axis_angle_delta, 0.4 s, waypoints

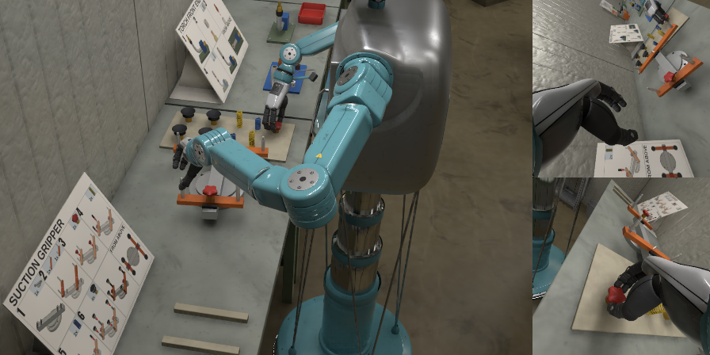R 297 -333 880, 1 0 -100, 39 92 0, 31, tips 15 23 124, 24 69 125, 6 69 125. L 429 261 1122, 42 2 -91, -36 92 -15, 50, tips 15 -14 124, 24 -79 126, 6 -79 126. Base. Camera 20 1511 2167, 13 -77 -63, -99 -17 1

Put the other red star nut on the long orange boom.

right position: 0.1 0.2 2.4; rotation: -0.30 -0.78 0.55 3.4; gripper: 1.5; thumb: 0.3 3.4 -1.2; index: -0.3 -2.0 -0.6; middle: 0.0 -1.8 -0.7
left position: -0.3 -1.7 0.8; rotation: -0.02 0.30 0.96 6.8; thumb: 0.0 0.0 0.0; index: 0.0 0.0 0.0; middle: 0.0 0.1 0.0
